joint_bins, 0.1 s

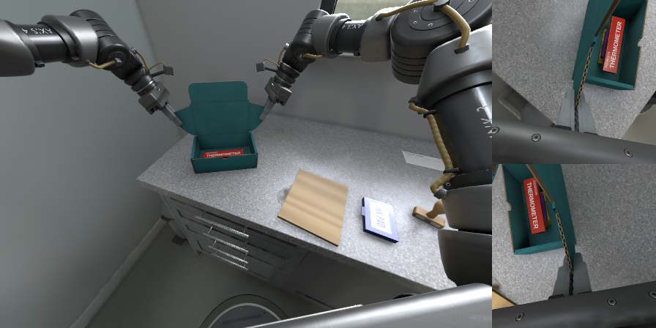R joints 122 15 -136 62 -37 61 -110, 669 -149 134, -2 46 -89, 100 1 -2, 2. L joints 122 14 -135 60 -39 61 -112, 671 149 135, -2 -45 -89, -100 1 1, 2. Torso joints 634. Base. Head -8 44. Camera 131 -12 424, 71 -10 -70, -14 -99 0

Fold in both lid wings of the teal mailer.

129 132 134 136 124 118 136 5 129 133 135 137 124 117 138 0 128 128 128 128 128 128
